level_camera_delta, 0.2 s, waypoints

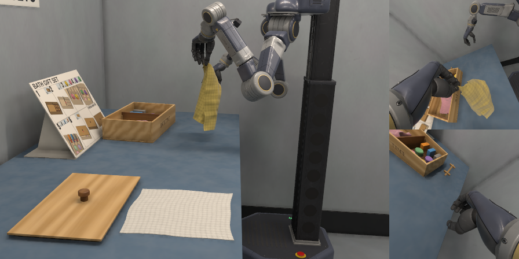R 98 333 2095, 0 100 -5, -100 0 9, 30, tips 15 24 124, 21 69 125, 4 69 125, -13 70 121, -28 72 109. L 49 152 1641, -2 98 18, 26 18 -95, 0, tips 13 -42 124, 22 -50 126, 5 -50 125, -12 -47 122, -28 -49 109. Base. Camera 475, 0 26 97, 100 -2 0

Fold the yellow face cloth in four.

R500500500500500500501t500500500i500499500m500500500r500500500l500500500 L500500500t507465481i497520490m500510495r500500500l500500500 B500500500
